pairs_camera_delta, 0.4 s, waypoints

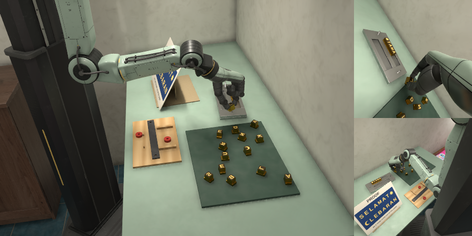R 192 -53 1235, 22 86 46, 86 -39 33, 5, tips 19 39 148, 21 72 150, 8 54 76, -14 52 68. Base. Camera 757, -8 -82 -56

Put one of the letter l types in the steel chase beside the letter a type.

position x=+20 y=-33 z=+45 rotation rx=+1.9 ry=+13.4 rz=+7.4 grip=-5 thumb thumb_x=+1 thumb_y=+9 thumb_z=-2 index index_x=+1 index_y=-8 index_z=-3 middle middle_x=+0 middle_y=+0 middle_z=+0 ring ring_x=+0 ring_y=+0 ring_z=+0 | base forward=+0 left=+0 turn_left=+0.0
